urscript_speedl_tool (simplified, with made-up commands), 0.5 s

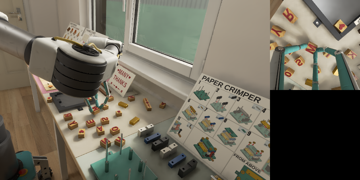R -140 458 712, 0 100 0, 62 0 79, 22, tips 0 -36 200, 6 5 199, -6 5 199. Base. Camera 495, 4 44 90, 100 -9 0

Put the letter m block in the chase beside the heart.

speedl(in_tool([0.059, 0.008, -0.054, 0.00, 0.01, 1.45]), a=5)
rq_move(245)
set_thumb([0.000, 0.000, 0.000])
set_index([0.000, 0.000, 0.000])
set_middle([0.000, 0.000, 0.000])
set_base([0.000, 0.000, 0.000])
